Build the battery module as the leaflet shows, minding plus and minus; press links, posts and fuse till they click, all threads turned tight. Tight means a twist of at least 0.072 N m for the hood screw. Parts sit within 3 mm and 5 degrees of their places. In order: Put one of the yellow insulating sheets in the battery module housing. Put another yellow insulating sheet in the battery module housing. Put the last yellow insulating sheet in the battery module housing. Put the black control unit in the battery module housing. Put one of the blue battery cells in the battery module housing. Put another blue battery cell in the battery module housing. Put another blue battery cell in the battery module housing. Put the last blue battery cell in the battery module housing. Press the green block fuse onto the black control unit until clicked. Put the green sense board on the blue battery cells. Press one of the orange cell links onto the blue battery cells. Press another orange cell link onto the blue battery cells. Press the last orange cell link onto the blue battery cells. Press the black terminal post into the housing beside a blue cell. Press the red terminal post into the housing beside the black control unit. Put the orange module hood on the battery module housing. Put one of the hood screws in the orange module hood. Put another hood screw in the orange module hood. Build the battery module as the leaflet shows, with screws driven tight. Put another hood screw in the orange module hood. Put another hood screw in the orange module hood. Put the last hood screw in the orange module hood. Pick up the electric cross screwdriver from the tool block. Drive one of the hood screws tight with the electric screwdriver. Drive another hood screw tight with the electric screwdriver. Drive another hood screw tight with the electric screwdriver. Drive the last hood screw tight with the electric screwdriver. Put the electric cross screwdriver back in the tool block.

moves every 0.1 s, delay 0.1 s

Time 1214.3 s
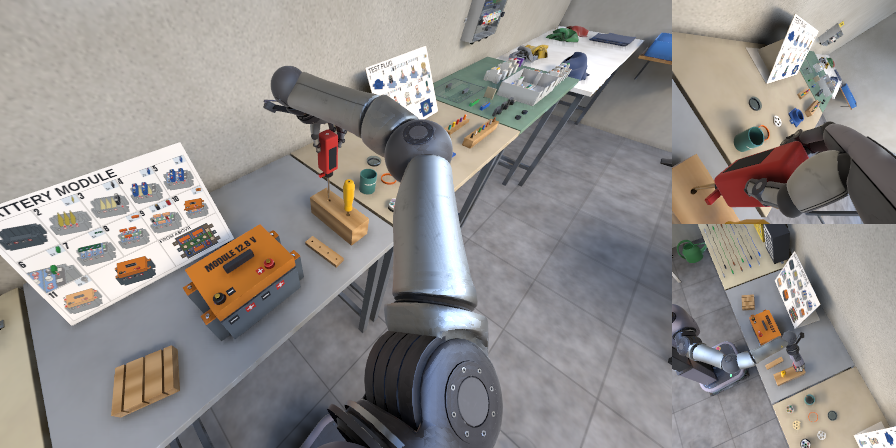C548 R498594405510599495563497577034t525516604i520563606m503561605r489557602e531552332 E452549

R501502499
R500503498
R500503498
R500504498
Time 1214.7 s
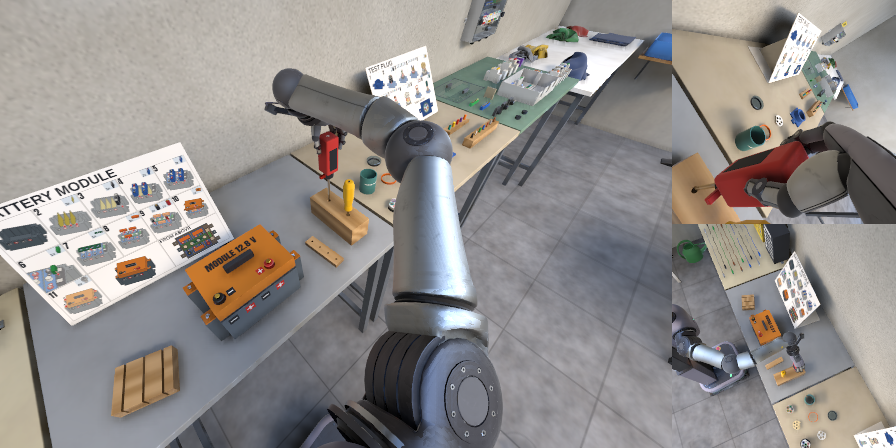C548 R499596405510599495563498578034t525516604i520563606m503561605r489557602e532553332 E452549

R500503498
R500503498
R500502498
hold
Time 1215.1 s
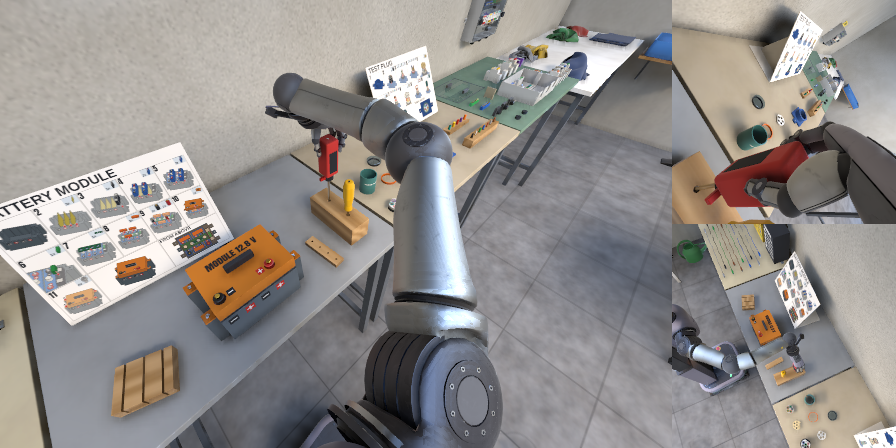C548 R499598405510599495563498578034t525516604i520563606m503561605r489557602e532553332 E452549

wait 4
Rt495540482m501489496
R500497498
hold
hold
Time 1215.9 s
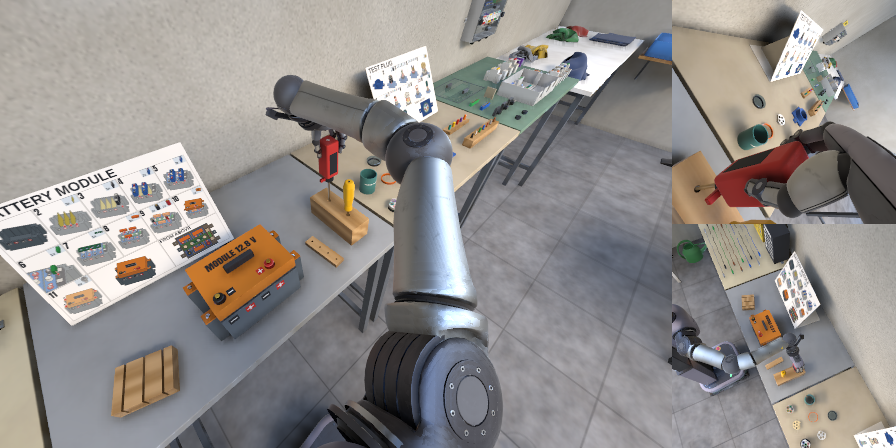C548 R499598405510599495563498578034t525516604i520563606m504561605r489557602e532554332 E452549

R500507498
R500518498
R500528498
R500530498e502513503
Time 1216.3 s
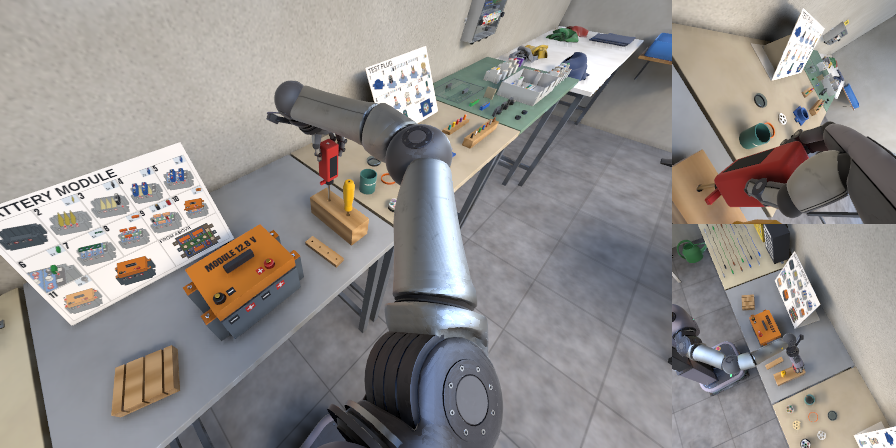C548 R499602405510599495563498578034t525516604i520563606m504561605r489557602e532554333 E452549

R500526498e501513503
R500520498t497532489i497480494m500492497r501497499
R500511498t498511498i499493499m500497499r500499500
Rt500499500i501501500m500501500r500501500
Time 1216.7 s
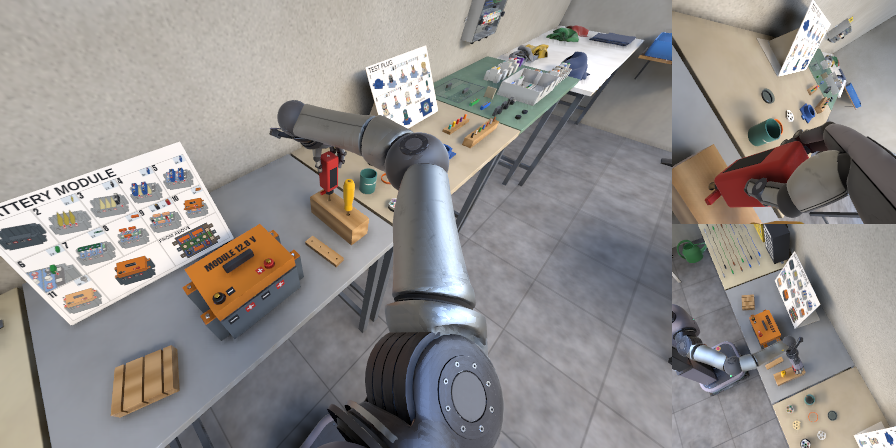C548 R499611405510599495563498578034t525516604i518564606m504561605r488557602e532558333 E452549

Rt500498500i501502500m500502500r500502500
Rt499497500i501503500m500503500r500504500
Rt499497500i500504500m500504500r500505500
Rt493489500i499510500m500511500r501515500
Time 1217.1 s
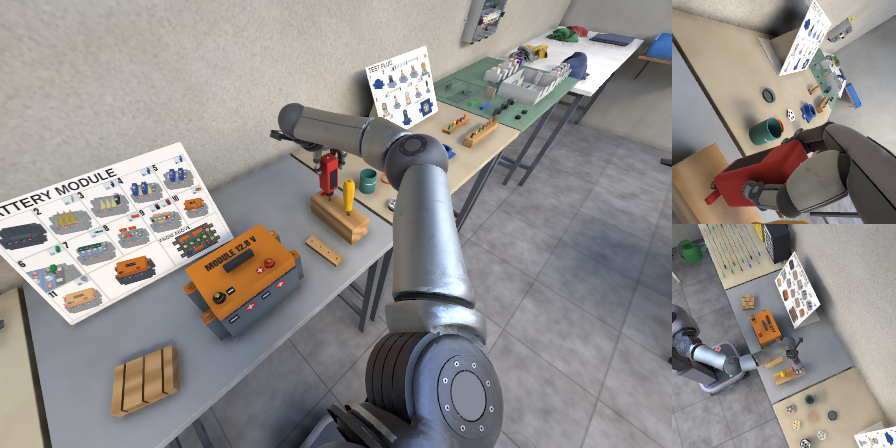C548 R499612405510599495563498578040t526512604i520567606m504564605r488559602e532558334 E452549

Rt491490500i499510500m500511500r501515500
Rt491493500i498505499m500507500
Rt493498500
hold
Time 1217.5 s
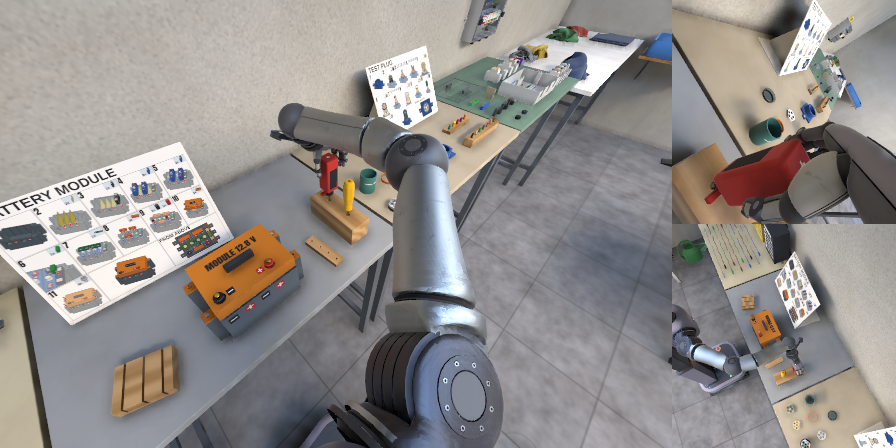C548 R499612405510599495563498578059t517503604i518575605m504574605r489574602e532558334 E452549

Rt497501500
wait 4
R499499499
hold
hold
R500499499
hold
hold
R500489499
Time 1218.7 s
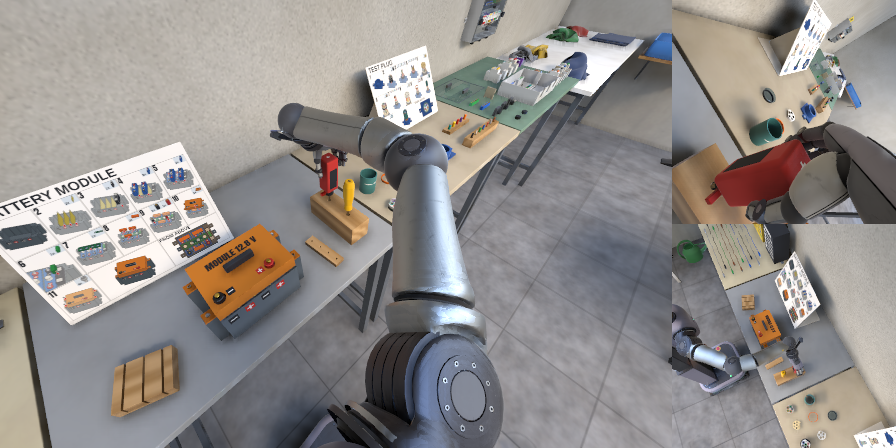C548 R499612405510599495563498578058t513504604i518575605m504574605r489575602e532558334 E452549

R500478499
R500468498
R501465496t500497500i500503500m500503500r500503500
R503468489
